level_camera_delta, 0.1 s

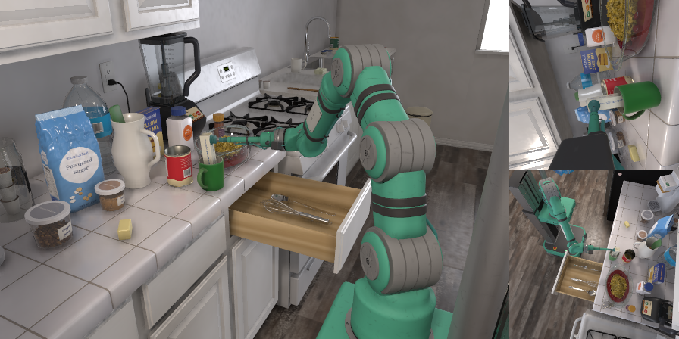R -141 458 1223, -96 8 26, 8 100 -2, 0. Camera 1553, -1 42 91, 100 2 0

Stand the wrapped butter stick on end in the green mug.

R501531500501500502500
